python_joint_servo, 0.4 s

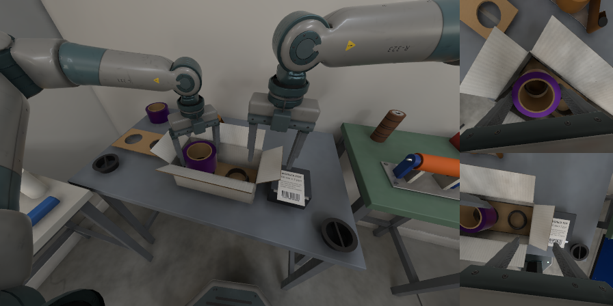R joints 116 26 -93 121 -66 85 -77, 444 -62 188, 0 0 -100, -17 -99 0, 88. L joints 110 37 -104 117 -77 81 -67, 522 154 102, 0 0 -100, 58 -81 0, 112. Torso joints 555. Base. Camera 137 10 503, 71 8 -70, 11 -99 0
right.servo_j([2.024, 0.458, -1.625, 2.118, -1.150, 1.490, -1.342])
right.gripper.move(0.088)
left.servo_j([1.921, 0.645, -1.817, 2.046, -1.340, 1.421, -1.173])
left.gripper.move(0.112)
torso.move(0.555)
base.move(0.000, 0.000, 0.000)

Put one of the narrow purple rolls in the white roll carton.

left.servo_j([1.897, 0.646, -1.827, 2.053, -1.368, 1.405, -1.166])
left.gripper.move(0.108)
